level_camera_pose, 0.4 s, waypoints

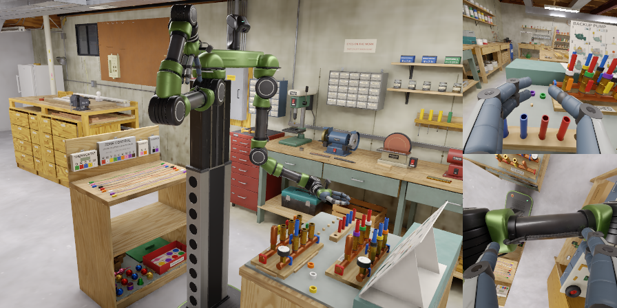R -148 90 1393, 0 100 0, -30 0 -95, 126, tips 0 -75 146, 12 74 147, -12 74 147. L 597 696 1659, 76 8 -65, -65 0 -76, 26, tips 0 22 145, 12 -21 146, -12 -21 147. Base. Camera 1733, 1 27 96, 100 -3 0
R463523598500600500470500405126t500500500i500500500m500500500 L649674665576508435435500424026t500500500i500500500m500500500 B500500500

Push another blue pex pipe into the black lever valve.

L654696669580508440440500420025t500499499i500501500m500501500
